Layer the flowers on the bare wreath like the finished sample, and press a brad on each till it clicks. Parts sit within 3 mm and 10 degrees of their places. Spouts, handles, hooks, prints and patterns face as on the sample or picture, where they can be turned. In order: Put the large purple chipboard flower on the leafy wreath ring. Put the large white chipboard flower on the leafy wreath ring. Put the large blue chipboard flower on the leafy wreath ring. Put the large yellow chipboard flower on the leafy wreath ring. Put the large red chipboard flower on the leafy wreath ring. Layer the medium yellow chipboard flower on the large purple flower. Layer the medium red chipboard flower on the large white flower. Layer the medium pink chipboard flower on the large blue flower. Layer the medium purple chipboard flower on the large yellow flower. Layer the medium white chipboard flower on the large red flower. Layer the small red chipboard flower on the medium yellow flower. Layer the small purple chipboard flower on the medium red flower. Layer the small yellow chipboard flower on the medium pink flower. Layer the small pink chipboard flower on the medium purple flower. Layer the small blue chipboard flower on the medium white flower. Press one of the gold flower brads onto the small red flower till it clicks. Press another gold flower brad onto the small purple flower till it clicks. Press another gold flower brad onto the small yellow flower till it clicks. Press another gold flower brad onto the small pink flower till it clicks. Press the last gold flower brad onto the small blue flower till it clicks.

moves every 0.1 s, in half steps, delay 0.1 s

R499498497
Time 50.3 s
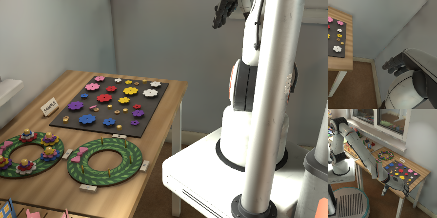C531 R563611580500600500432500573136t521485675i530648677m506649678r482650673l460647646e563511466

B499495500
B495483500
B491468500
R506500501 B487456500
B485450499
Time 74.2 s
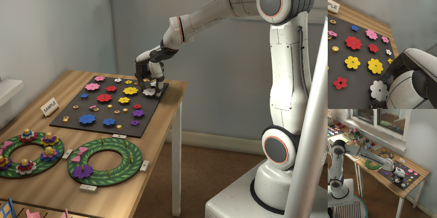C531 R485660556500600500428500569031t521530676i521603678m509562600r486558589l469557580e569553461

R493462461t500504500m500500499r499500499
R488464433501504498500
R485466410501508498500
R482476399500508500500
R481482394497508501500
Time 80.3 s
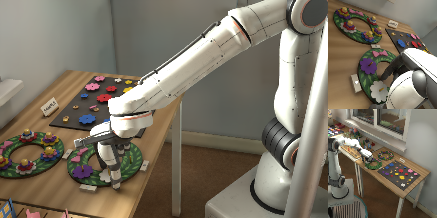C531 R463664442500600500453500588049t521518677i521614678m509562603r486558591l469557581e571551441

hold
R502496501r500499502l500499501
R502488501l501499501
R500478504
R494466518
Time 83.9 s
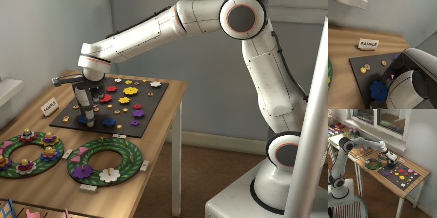C531 R435662511500600500457500590033t521528677i521602679m509562605r486557594l469556585e546559455

Rm500500496r500500496l501500496
Rm500500496r500500496
R502496501i500496500m500500496r500501497l500501497
hold
R502492501m500500498r500501498
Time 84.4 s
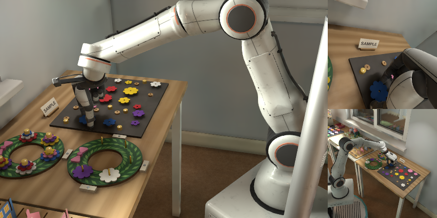C531 R435662511500600500457500590032t521528677i522601678m509562601r486557590l470556581e546559455

R503486499
R504476498
R507464492
R514452485500500500500
R529448466
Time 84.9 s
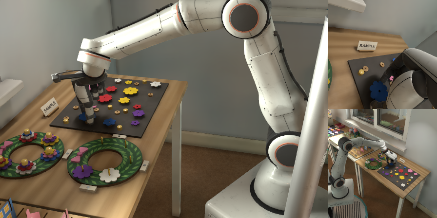C531 R435656510500600500457500590032t521528677i521601679m509562599r486558588l469557580e549557454

R543450446500498500500
R555458433
R562468425499498497500
R565476420499498497500
R562482421498496499500
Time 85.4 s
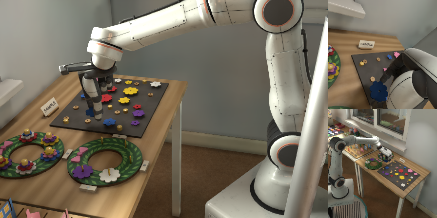C531 R446646496499600501456499590032t521528677i521601679m509562599r486558588l469557580e564552448

R563490419
R566494418
R565500420498498496500
R562504421498496496500
R555508430
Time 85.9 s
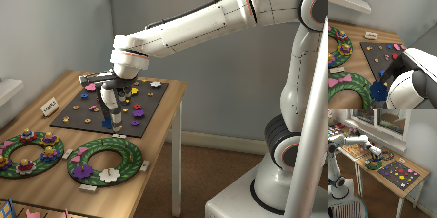C531 R463643474499600501454499589032t521528677i521601679m509562599r486558588l469557580e583551444

R545512443497498498500t501504500m500500499l501500499
R532516461
R519516479
R509510492
R504504498
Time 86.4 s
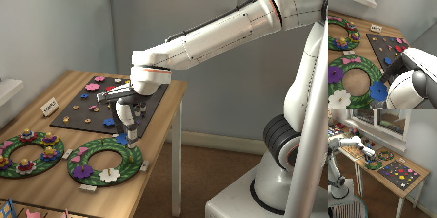C531 R473646460499600501453499588032t522527677i521601679m509562598r486558588l470557579e592551446

hold
hold
R505502496
R509506489
R510510487
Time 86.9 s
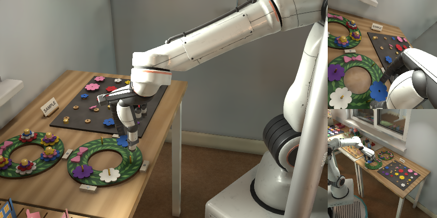C531 R474647459500600500453500588032t522528677i521601679m509562598r486558588l470557579e592551446

R509514489
R507520492
R504524498
R503526499
R502528501
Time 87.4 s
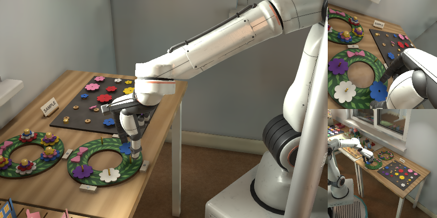C531 R475652457500600500453500588032t522528677i521601679m509562598r486558588l470557579e591551446

R502522501
R502516501
R502514501
R500518500
R500516500
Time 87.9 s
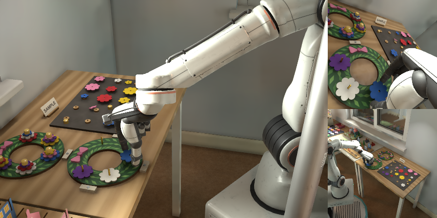C531 R476658457500600500453500588032t522528677i521601679m509562598r486558588l470557579e589551446

R502514501
R502512501
R502512501
hold
hold
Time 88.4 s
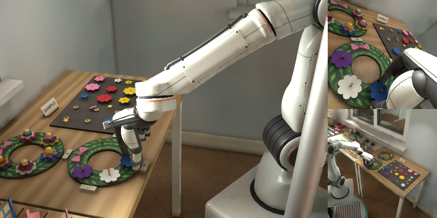C531 R475662457500600500453500588032t522527677i521600678m509562598r486558588l470557579e587551445

Rt500503499i500497499
Rt500501500i500499500
Rt500499500i500501500
R502500501t500499500i500502500
Rt500498500i500503500
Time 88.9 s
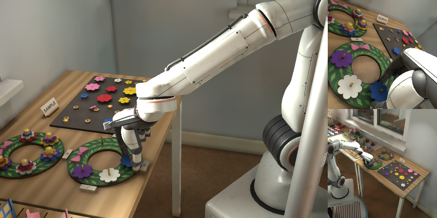C531 R476662457500600500452500588034t522526677i521601678m509562598r486558588l470557579e587551445

Rt500497500i500503500
Rt500495500i500508500m500500501r500500501l500500501
Rt500491500i500515500m500500504r500500503l500500502
Ri500517500m500500506l500498504
Rt500497500i500514500m500500505r500500503
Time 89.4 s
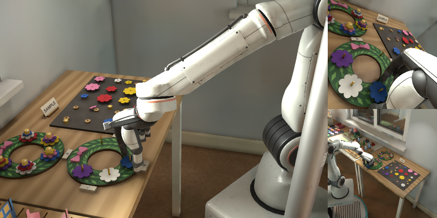C531 R476662456500600500453500588046t521519677i521612678m509562600r486558590l469557581e587551445

Ri500508499m500500503r500500503l500500502
Ri500503499m500500502l501500502
Ri500497500r500500502
R502490501i500494501
R501478503i500494501
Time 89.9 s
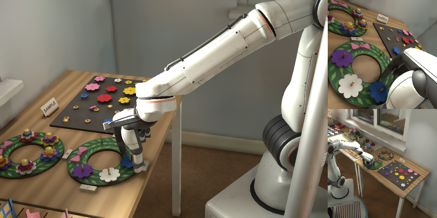C531 R476662457500600500453500588052t521518677i521620678m509562605r486557593l470555584e587551445

R499464513i500496500
R498454527500498500500
R497452556500496500500
R494456582500494500500
R493466600500492500500
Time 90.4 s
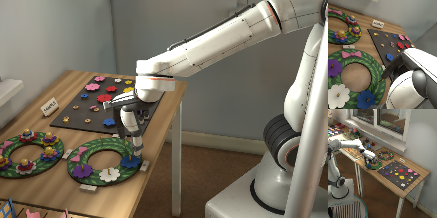C531 R475652465500600500451500587049t521518677i521615678m509562605r486557594l470555585e592551445

R492474604502492501500
R492482609502492501500
R492486609502490501500
R491490611504490500500
R490494608503492502500
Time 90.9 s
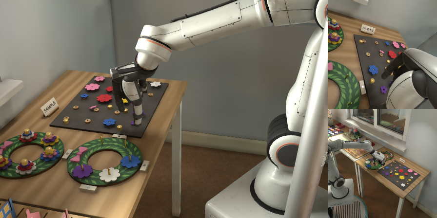C531 R472646494501600498443502582049t521518677i521615678m509562605r486557594l470555585e591551442

R491498606503492502500
R492500609503492502500
R492502609503490502500
R490504608503490502500
R490508608503492502500
